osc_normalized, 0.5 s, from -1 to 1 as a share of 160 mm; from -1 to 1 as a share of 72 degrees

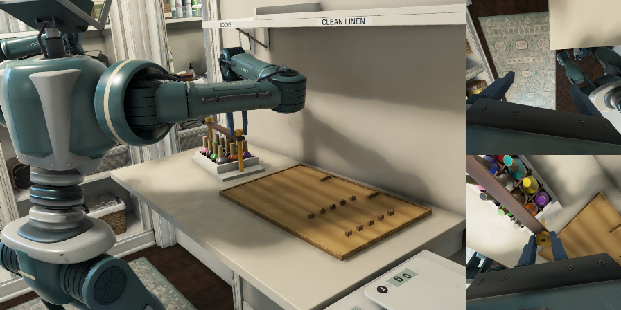R 445 -196 140, -1 -1 -100, 49 -87 0, 27. L 290 282 231, 0 0 -100, -64 -77 0, 110. Base. Camera -594 -876 483, 78 53 -32, 54 -84 -8

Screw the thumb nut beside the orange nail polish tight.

[0.003, -0.003, 0.005, -0.002, -0.004, -0.814, 1.00, 0.000, 0.000, 0.000, 0.000, 0.000, 0.000, -1.00, 0.000, 0.000, 0.000]
